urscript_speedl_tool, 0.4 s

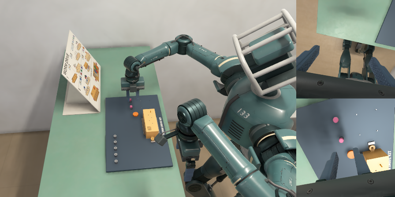R -56 949 1076, 0 100 0, 99 0 12, 33. L 125 720 530, 0 100 0, -11 0 99, 110. Base. Camera 1047, 1 66 75, 100 -2 0

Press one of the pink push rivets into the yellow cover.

speedl(in_tool([0.025, -0.018, 0.094, -0.01, -0.01, 0.00]), a=5) # right
rq_move(185) # right
speedl(in_tool([0.000, 0.000, 0.000, 0.00, 0.00, 0.00]), a=5) # left
rq_move(0) # left
set_base([0.000, 0.000, 0.000])
